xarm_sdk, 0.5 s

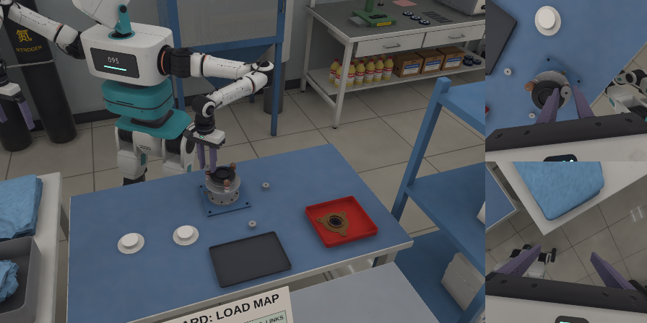R 395 -321 226, 0 0 -100, 0 -100 0, 128. L 292 441 144, 0 0 -100, -12 -99 0, 34. Base. Camera 1271 948 1068, -72 -27 -63, -35 94 0
right.set_servo_cartesian([394.7, -321.5, 226.4, -180.0, 0.0, 0.0])
right.set_gripper_position(850)
left.set_servo_cartesian([292.5, 440.7, 143.9, 179.8, 0.0, -7.1])
left.set_gripper_position(228)
base.move(0.0, 0.0, 0.0)

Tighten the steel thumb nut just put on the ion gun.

right.set_servo_cartesian([394.9, -321.3, 226.4, -180.0, 0.0, 0.0])
left.set_servo_cartesian([293.0, 441.0, 143.2, 179.8, 0.1, 10.7])
left.set_gripper_position(242)
